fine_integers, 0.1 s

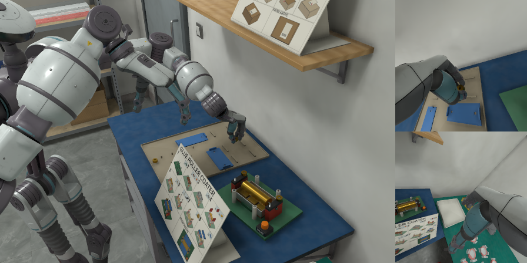R 637 -106 645, 0 0 -100, 100 0 0, 119, tips 21 -14 152, 30 130 154, 6 130 155. L 656 498 157, 0 0 -100, -38 -92 0, 16, tips 22 -40 153, 30 -75 154, 6 -77 154. Base. Camera 1058 -808 1118, -34 76 -56, 92 38 -6
63685,-10564,64516,-22189,-22172,-9,11900,2128,-1357,15191,2995,12957,15361,574,13025,15452,65610,49819,15724,30787,-6099,16,1573,2229,-3954,15262,3002,-7475,15394,585,-7659,15443,0,0,0

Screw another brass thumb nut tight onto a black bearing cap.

63684,-10575,64547,-22185,-22171,-21,11900,2125,-1353,15192,2996,12954,15362,572,13023,15453,69264,44620,15724,29770,-9936,10,85,2304,-4798,15026,2976,-6979,15234,604,-7297,15287,-12,8,3
